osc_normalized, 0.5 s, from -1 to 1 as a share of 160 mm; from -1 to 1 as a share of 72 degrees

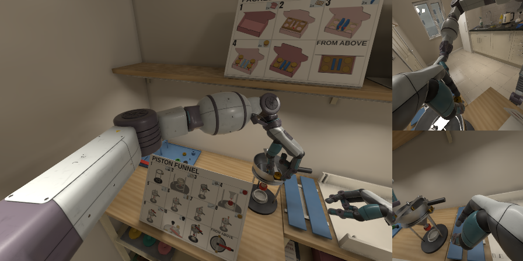R 517 -446 175, 27 71 -65, 93 -36 0, 10, tips 21 37 153, 23 80 154, 8 54 93. L 565 -250 268, -24 11 -97, 51 86 -3, 10, tips 23 -36 153, 24 -77 155, 9 -56 79. Base. Camera 138 9 695, 85 9 -52, 10 -99 0

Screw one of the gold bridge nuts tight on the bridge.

[0.000, 0.000, 0.000, 0.000, 0.000, 0.000, 0.83, 0.000, 0.000, 0.000, 0.000, 0.000, 0.000, 0.000, 0.000, 0.000, 0.000, 0.000, 0.000, 0.000, 0.000, 0.000, 0.74, -0.001, 0.027, -0.004, -0.007, -0.022, -0.005, 0.000, 0.000, 0.000, 0.000, 0.000, 0.000]
